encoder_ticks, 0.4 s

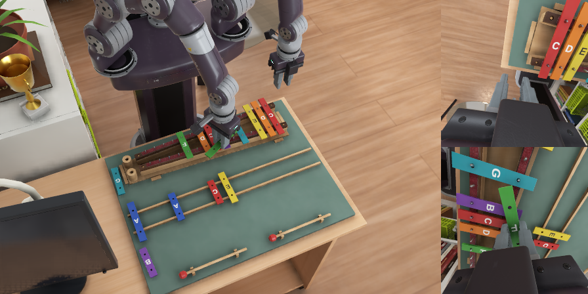R joints -34 24 28 99 -1 29 -82, 372 19 96, 0 -1 -100, 90 44 0, 19. L joints 26 -4 39 130 0 16 -25, 253 281 116, -1 0 -100, 0 -100 0, 25. Torso joints 649. Base. Camera 1063 -299 1189, -51 23 -83, 40 92 1
1661,2322,2362,3175,2038,2380,1120,19,2339,2000,2490,3523,2048,2230,1759,25,649,0,0,2048

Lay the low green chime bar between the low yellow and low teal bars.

1517,2377,2339,3102,2057,2419,739,0,2339,2000,2490,3523,2051,2230,1756,25,649,0,0,2048
